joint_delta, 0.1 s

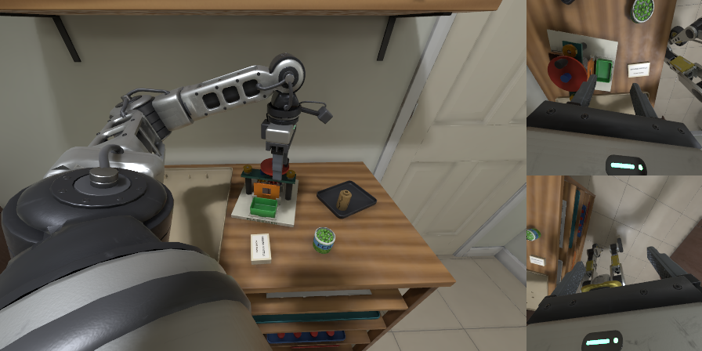R joints 138 45 -107 108 -54 97 -120, 361 -181 365, 0 0 -100, 0 -100 0, 110. L joints 69 78 -54 113 -88 106 -19, 369 371 218, 0 0 -100, -80 -61 0, 60. Torso joints 451. Base. Head 53 37. Camera 92 70 499, 48 64 -60, 80 -60 0

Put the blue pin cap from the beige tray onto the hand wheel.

done
